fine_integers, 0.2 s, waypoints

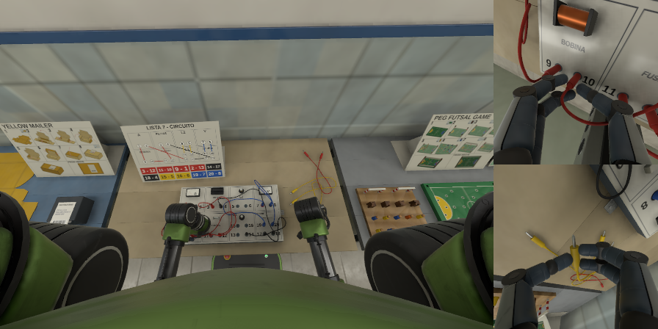R 271 -255 84, 32 -4 -95, 67 72 19, 7, tips 0 -12 128, 12 12 130, -12 11 130. L 202 220 65, -21 34 -91, 17 -91 -38, 6, tips 0 9 142, 12 -20 147, -12 -7 143. Base. Head 0 62. Camera 94 0 905, 47 0 -88, 0 -100 0
27142,-25479,8435,10641,26139,1179,671,0,-1225,12766,1152,1168,13007,-1152,1144,13022,20186,22018,6466,-27394,-2925,2491,551,0,928,14189,1152,-1999,14721,-1151,-668,14295,0,0,0,-3,10821

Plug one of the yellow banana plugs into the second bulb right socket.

29986,-25332,11361,14122,21786,2225,0,0,-809,12533,1152,818,12778,-1152,777,12779,20235,22014,8507,-27397,-2927,2491,1696,0,1732,14449,1151,-1841,14622,-1151,-1613,14549,-1,8,3,-8,10822
